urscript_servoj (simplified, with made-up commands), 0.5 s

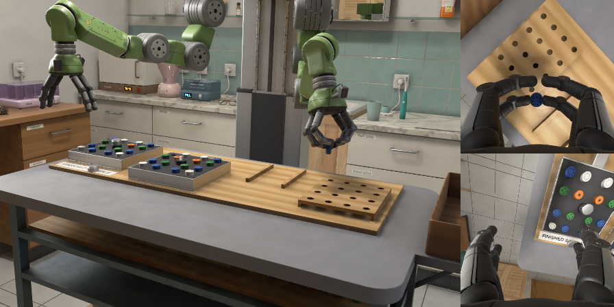R joints 18 22 66 26 119 149 -4, 581 -365 171, 0 0 -100, -26 97 0, 126, tips 18 -74 147, 18 74 147, -18 74 147, -18 -74 147. L joints 24 -25 66 83 124 130 -118, 461 403 121, 26 28 -92, 72 -70 -1, 5, tips 18 13 128, 18 -8 127, -18 -17 130, -18 15 130. Torso joints 699. Base. Camera 1612 719 390, -86 -45 -24, -47 88 3
right: servoj([0.3224, 0.3774, 1.1501, 0.4461, 2.0760, 2.6002, -0.0774])
right: rq_move(0)
right: set_thumb([0.018, -0.074, 0.147])
right: set_index([0.018, 0.074, 0.147])
right: set_middle([-0.018, 0.074, 0.147])
right: set_ring([-0.018, -0.074, 0.147])
left: servoj([0.4102, -0.4327, 1.1589, 1.4463, 2.1698, 2.2626, -2.0617])
left: rq_move(245)
left: set_thumb([0.018, 0.013, 0.128])
left: set_index([0.018, -0.008, 0.127])
left: set_middle([-0.018, -0.017, 0.130])
left: set_ring([-0.018, 0.015, 0.130])
set_torso([0.699])
set_base([0.000, 0.000, 0.0000])

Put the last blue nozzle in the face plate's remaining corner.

right: servoj([0.3225, 0.3779, 1.1490, 0.4467, 2.0768, 2.5998, -0.0770])
left: servoj([0.0181, -0.5123, 1.1997, 1.4821, 1.9522, 2.3918, -1.8206])
left: rq_move(246)
left: set_thumb([0.018, 0.014, 0.128])
left: set_middle([-0.018, -0.009, 0.126])
left: set_ring([-0.018, 0.009, 0.127])
set_base([0.000, 0.000, 0.0001])
